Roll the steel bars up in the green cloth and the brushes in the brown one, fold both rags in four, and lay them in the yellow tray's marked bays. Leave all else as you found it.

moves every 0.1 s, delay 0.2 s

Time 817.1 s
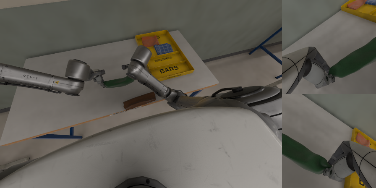C564 R488633347499598478473520594000t517539634i519554635m507548568r488546560e556633302 L437633332513598482528479406000t516463635i519447635m507451568r489453560e368533286

Rt506543477 Lt506456477 B500495500
Rt506543477 Lt506456477 B500494500
Rt506543477 Lt506456477 B501494500
Rt506543477 Lt506456477 B501495500
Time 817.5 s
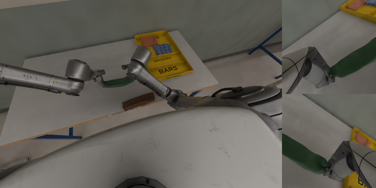C564 R488633347499598478473521594000t517539634i519554635m507548568r488546560e556633301 L437633332513598482528479406000t516463635i519447635m507451568r489453560e368533286

Rt506543477 Lt506456477 B501495500
Rt506543477 Lt506456477 B500494500
Rt506543477 Lt506456477 B500494500
Rt506543477 Lt506456477 B500494500
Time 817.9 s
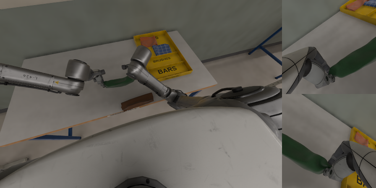C564 R488633347499598478473521594000t517539634i519554635m507548568r488546560e557633301 L437633332513598482528479406000t516463635i519447635m507451568r489453560e368533285

Rt506543477 Lt506456477 B501495500
Rt506543477 Lt506456477 B501495500
Rt506543477 Lt506456477 B501495500
Rt506543477 Lt506456477 B500495500
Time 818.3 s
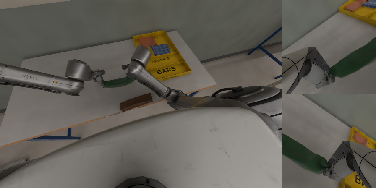C564 R488633347499598478473520594000t517539634i519554635m507548568r488546560e556633302 L437633332512598482528479406000t516463635i519447635m507451568r489453560e368533286

Rt506543477 Lt506456477 B500495500
Rt506543477 Lt506456477 B500495500
Rt506543477 Lt506456477 B501495500
Rt506543477 Lt506456477 B501496500
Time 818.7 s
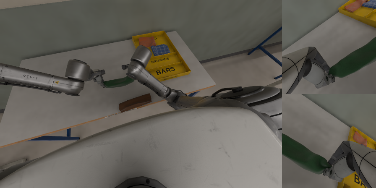C564 R488633347499598478473521594000t517539634i519554635m507548568r488546560e556633301 L437633332513598482528479406000t516463635i519447635m507451568r489453560e368533286

Rt506543477 Lt506456477 B500496500
Rt506543477 Lt506456477 B500496500
Rt506543477 Lt506456477 B500496500
Rt506543477 Lt506456477
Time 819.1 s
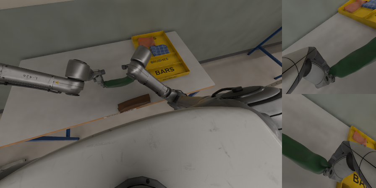C565 R489633347499598478473521594000t517539634i519554635m507548568r488546560e556633301 L437633332513598482528479406000t516463635i519447635m507451568r489453560e368533285

Rt506543477 Lt506456477 B500498500
Rt506543477 Lt506456477 B501498500
Rt506543477 Lt506456477 B501498500
Rt506543477 Lt506456477 B500498500
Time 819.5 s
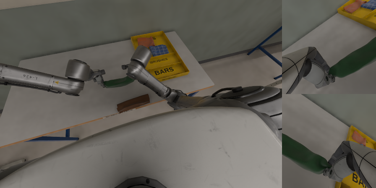C564 R488633347499598478473521594000t517539634i519554635m507548568r488546560e556633302 L437633332513598482528479406000t516463635i519447635m507451568r489453560e368533286

Rt506543477 Lt506456477
Rt506543477 Lt506456477
Rt506543477 Lt506456477
Rt506543477 Lt506456477
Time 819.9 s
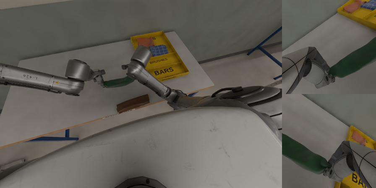C564 R488633347499598478473521594000t517539634i519554635m507548568r488546560e556633301 L437633332512598482528479406000t516463635i519447635m507451568r489453560e368533285

Rt506543477 Lt506456477 B500499500
Rt506543477 Lt506456477
Rt506543477 Lt506456477 B500498500
Rt506543477i509458472 Lt506456477
